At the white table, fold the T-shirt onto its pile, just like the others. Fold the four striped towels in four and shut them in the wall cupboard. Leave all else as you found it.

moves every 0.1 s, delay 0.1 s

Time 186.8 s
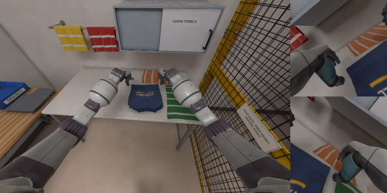C546 R540644448496594535491465593056t521520653i529596654m506596655e595620303 L459648448503596527490527404055t521480653i530404655m506404655e406619304 E500546

R530489475508500501500 L470493485505505499500
R532490473508500501500e536508464 L467494484505505499500
R536492470509500501500 L464496483505505499500
R539494469509500501500 L462496482505504498500
R540498467508500501500 L460497481505504498500
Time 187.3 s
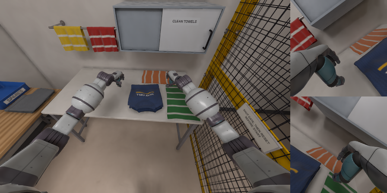C546 R560637432495586551492449586056t521520653i529596654m506596655e613625282 L439645438508593537482538409055t521480653i530404655m506404655e387619291 E500546

R539499469507500501500 L461498481505505499500
R531500476505500501500 L469499486e469489480
R520501485503500501500 L480501491501502499500
R502500501500500500500 L506501503500500500500
hold
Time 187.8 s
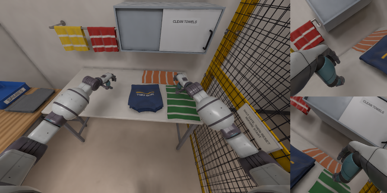C546 R568636425494583555491444583056t521520653i529596654m506596655e622626272 L431644434510591541479542412055t521480653i530404655m506404655e376616283 E500546

L509500503
hold
hold
R502500501
B502503497
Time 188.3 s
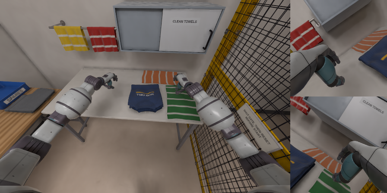C546 R568637425494583555491444583056t521520653i529596654m506596655e622626271 L431644434510591540479542412055t521480653i530404655m506404655e378616284 E500546

B506509492
B510515485
B514520480
B517525475
B520529471
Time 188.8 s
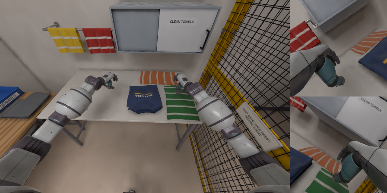C546 R568636426494583555492444583056t521520653i529596654m506596655e622626272 L431644435509591541479542412055t521480653i530404655m506404655e378617281 E500546

B522531468
B524533466
B525535465
B525535464
B525535464
